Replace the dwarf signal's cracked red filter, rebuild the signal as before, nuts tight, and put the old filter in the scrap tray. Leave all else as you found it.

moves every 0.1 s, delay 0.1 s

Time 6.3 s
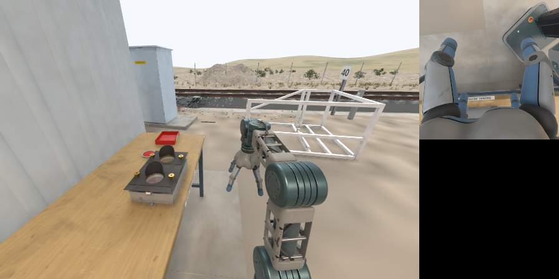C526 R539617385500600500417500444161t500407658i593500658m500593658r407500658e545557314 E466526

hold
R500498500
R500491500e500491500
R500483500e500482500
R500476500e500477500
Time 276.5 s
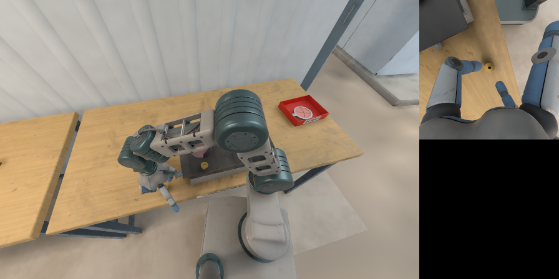C555 R449653300501600500421501439050t500466657i624500638m500535658r376500638e513555298 E508555

hold
hold
R501505500
R500516500
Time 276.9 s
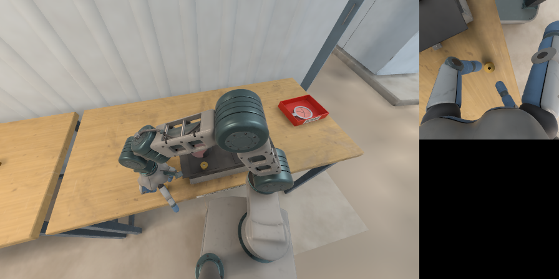C555 R449653300500600500421500439050t500466657i624500638m500535658r376500638e513554298 E507555

R499524500
R500526500
R501519500
R501509500
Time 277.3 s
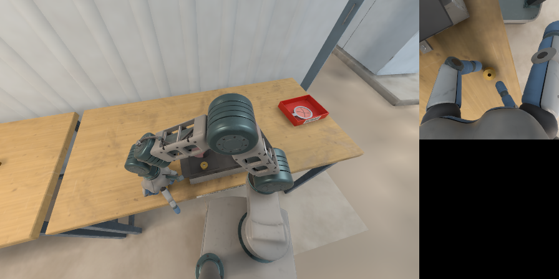C555 R449662300500600500421500439050t500466657i624500638m500535658r376500638e509557298 E507555

hold
Rm500498500
Rt500511500m500487500
R500499500
Rt500512500m500489500
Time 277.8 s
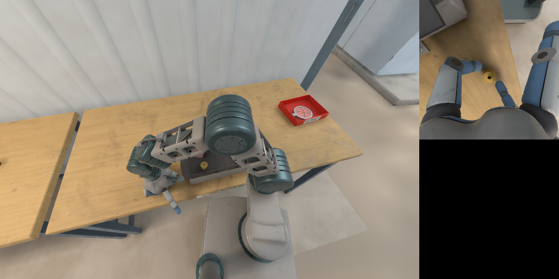C555 R449663300500600500421500439045t500468657i624500638m500532658r376500638e508557298 E507555

Rt500503499m500494498r501500501
Rt500506497i497500502m500489495r505500504
Rt500509495i494500505m500483492r507500506
Rt500511495i493500506m500483492
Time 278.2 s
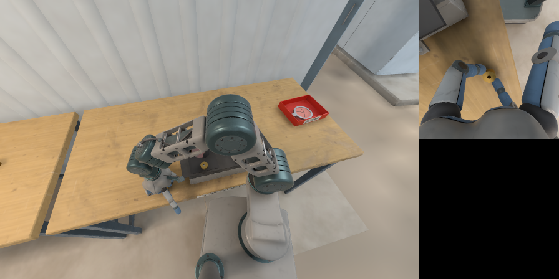C555 R449663300500600500421500439024t500478656i622500640m500521657r378500640e508557298 E507555

Ri493500505r507500505
Ri493500505r507500505
Ri493500505r507500505
Ri493500505r507500505
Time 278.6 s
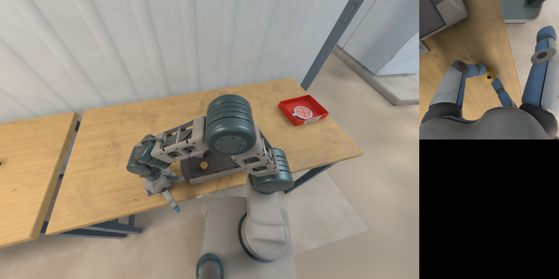C555 R449663300500600500421500439023t500478656i614500646m500520657r386500646e508557298 E507555

Ri493500505r507500505
Ri493500504r507500504
Ri493500504r507500504
Ri493500504r507500504
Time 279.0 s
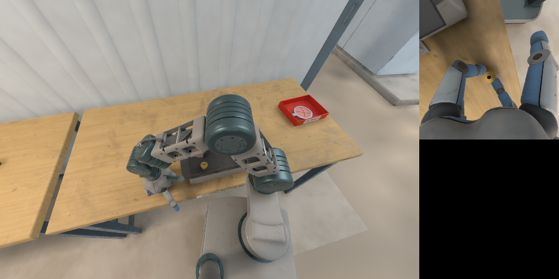C555 R449663300500600500421500439023t500478656i607500651m500520657r393500651e508557298 E507555

Ri493500504r507500504
hold
R500501500
hold
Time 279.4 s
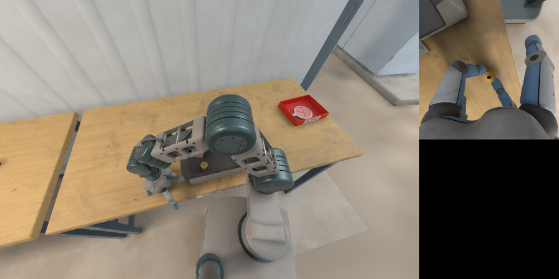C555 R449663300500600500421500439023t500478656i599500656m500520657r402500656e508557298 E507555

hold
R501497500
R502481500
R505464501
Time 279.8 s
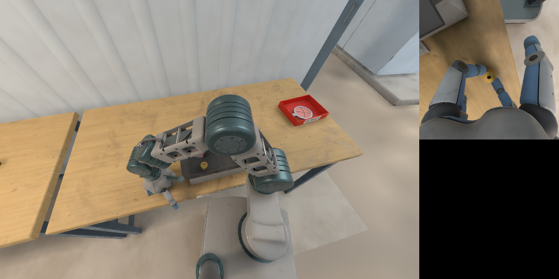C555 R449662300500600500421500439023t500478656i598500656m500520657r402500656e510556298 E507555

R508452502500501500500
R511449504
R512449504
R513449503
